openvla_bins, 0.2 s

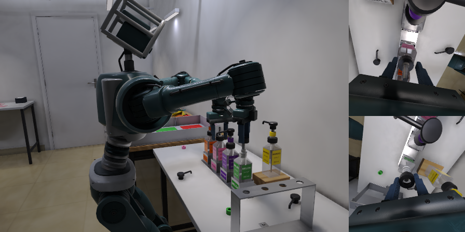R 270 87 994, 4 98 21, 62 -19 76, 37. L 212 98 1203, 5 97 22, -98 9 -20, 48. Base. Camera 524, -4 -98 -21

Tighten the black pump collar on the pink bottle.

128 143 132 128 128 128 0 128 128 128 123 43 109 112 128 128 128
